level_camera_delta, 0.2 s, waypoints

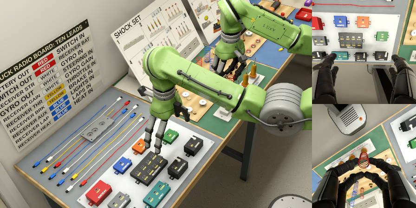R 182 759 919, 0 100 0, -93 0 -38, 19, tips 19 -18 146, 18 18 146, -18 7 143, -18 -7 143. L -29 758 680, 0 100 0, 61 0 79, 126, tips 18 74 147, 18 -74 147, -18 -74 147, -18 74 147. Base. Camera 910, -6 69 72, 100 8 0

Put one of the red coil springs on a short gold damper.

R500503500500500500485t500509497i500486495m500498499r500502499 L500500500
